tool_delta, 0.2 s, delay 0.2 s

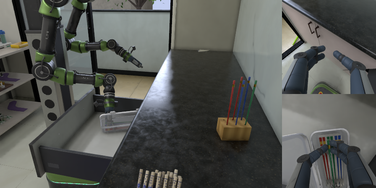R -193 678 1092, -10 99 -2, -18 0 98, 2, tips 0 -10 145, 12 9 146, -12 10 146. L -12 480 1534, 72 65 27, 35 0 -94, 20, tips 0 20 145, 12 -18 147, -12 -18 147. Base. Camera 727, 0 42 91, 100 1 0

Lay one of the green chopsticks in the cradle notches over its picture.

R500500503500500500498t500507498i500494498m500494498 L500500500500500500499t500500500i500500500m500500500 B500500500
